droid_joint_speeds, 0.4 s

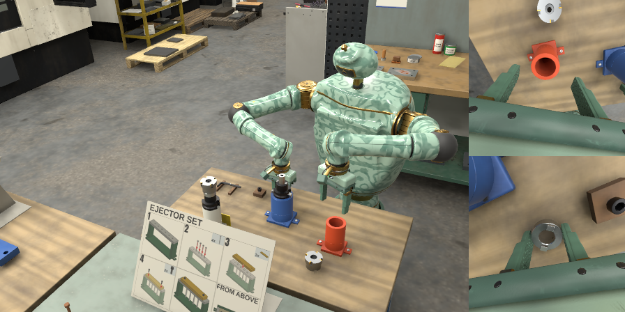R joints 96 31 -97 115 -129 100 45, 429 -98 13, 1 0 -100, 14 -99 0, 43. L joints 124 39 -103 91 -110 112 5, 539 216 198, 2 0 -100, -14 -99 0, 80. Torso joints 260. Base. Camera 1471 814 1035, -57 -64 -52, -72 69 -6

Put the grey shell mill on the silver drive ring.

[0.25, 0.01, 0.09, 0.05, 0.22, 0.15, -0.28, 0.70, -0.26, -0.22, -0.06, -0.46, -0.04, -0.20, -0.16, 0.28, 0.000, 0.000, 0.000, 0.000]
